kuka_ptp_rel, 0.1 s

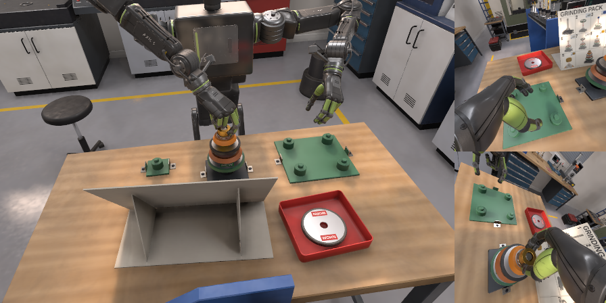R joints 136 19 -139 110 120 -17 13, 455 -15 191, -1 0 -100, 60 80 0, 32, tips 15 23 124, 24 69 125, 6 70 125, -11 42 56, -22 41 51. L joints 69 100 -76 132 81 -38 52, 379 300 156, 4 -47 -88, -100 -10 0, 62, tips 15 -8 124, 24 -85 125, 6 -85 126, -10 -40 66, -21 -40 59. Torso joints 463. Base. Camera 1176 -69 723, -75 6 -66, 12 99 -4

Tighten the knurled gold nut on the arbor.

R: PTP_REL {A1 2.21, A2 -3.08, A3 -2.44, A4 0.91, A5 -3.84, A6 2.22, A7 9.09}
R: GRIP(16.9)
L: PTP_REL {A1 -0.02, A2 -0.05, A3 -0.03, A4 0.02, A5 -0.14, A6 0.01, A7 0.11}
L: GRIP(61.6)
